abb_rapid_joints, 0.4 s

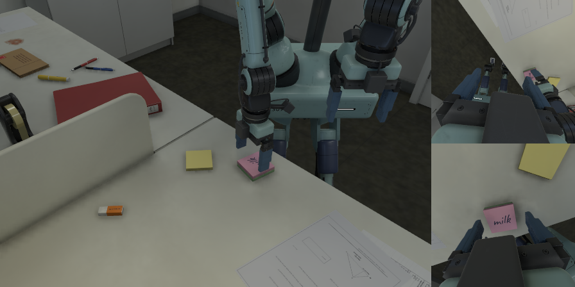R joints -19 18 -25 132 -28 25 79, 263 -214 801, 0 0 -100, -87 -50 0, 94. L joints -36 28 0 84 -22 74 41, 363 -20 1003, 0 0 -100, 0 -100 0, 94. Torso joints 292. Camera 975 -305 1441, -76 0 -65, 0 100 0
T_ROB_R: MoveAbsJ [-18.6,17.7,-24.8,131.5,-28.3,25.2,79.0], vmax, fine, tool0;
T_ROB_R: g_MoveTo 94.0;
T_ROB_L: MoveAbsJ [-35.8,28.1,-0.3,84.3,-21.6,74.0,41.3], vmax, fine, tool0;
T_ROB_L: g_MoveTo 94.0;
Set_torso [292.3];

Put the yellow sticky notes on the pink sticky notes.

T_ROB_R: MoveAbsJ [-8.0,10.9,-29.3,129.5,-22.2,28.0,72.5], vmax, fine, tool0;
